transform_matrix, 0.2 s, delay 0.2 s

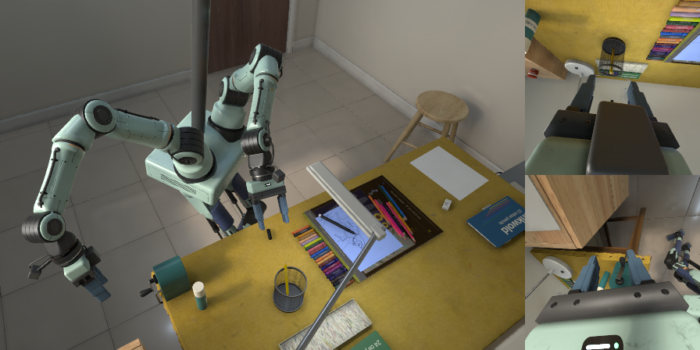R -13 -668 131, 40 -3 -92, -76 55 -35, 50. L 320 -337 195, 46 -48 -75, 72 69 0, 60. Camera 512 -897 1015, -26 63 -73, 91 40 2
right matrix: -0.515 -0.759 0.398 -0.013 -0.835 0.550 -0.031 -0.668 -0.195 -0.348 -0.917 0.131; gripper: 0.050
left matrix: -0.517 0.720 0.463 0.320 0.540 0.694 -0.477 -0.337 -0.664 0.003 -0.747 0.195; gripper: 0.060

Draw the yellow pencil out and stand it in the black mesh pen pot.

right matrix: -0.515 -0.759 0.397 -0.013 -0.834 0.550 -0.031 -0.669 -0.195 -0.347 -0.917 0.131
left matrix: -0.520 0.720 0.460 0.311 0.542 0.694 -0.474 -0.329 -0.660 0.003 -0.751 0.198
